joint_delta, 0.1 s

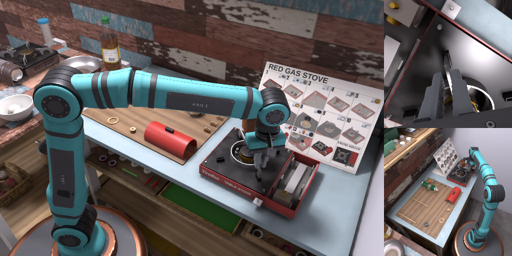R joints 46 6 93 2 81 -101, 527 -466 119, 2 3 -100, -82 57 0, 11. Camera -112 -799 830, 55 54 -64, 70 -71 0

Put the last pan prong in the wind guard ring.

R463492471495538494500
